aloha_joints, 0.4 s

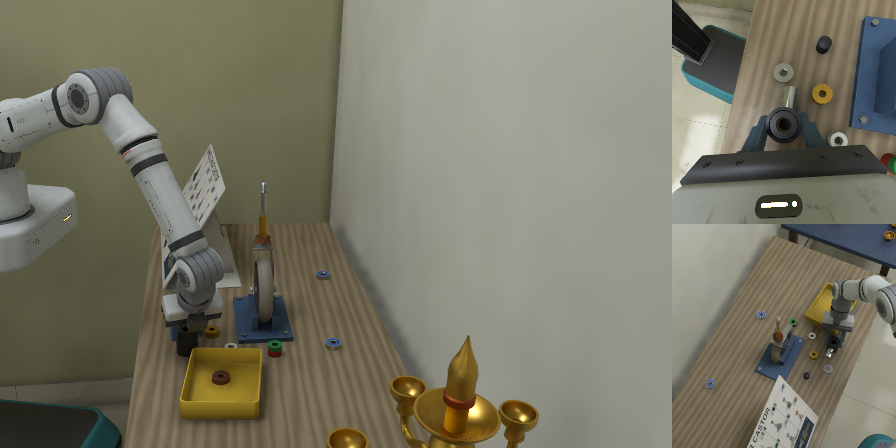R joints 27 61 84 18 61 20, 549 -179 45, -25 43 -87, 86 50 1, 44. Torso joints 513. Camera 893 -1371 767, -4 93 -36, 100 7 6
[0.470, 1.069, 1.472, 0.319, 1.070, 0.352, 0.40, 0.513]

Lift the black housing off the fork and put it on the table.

[0.469, 1.071, 1.469, 0.320, 1.071, 0.353, 0.57, 0.513]
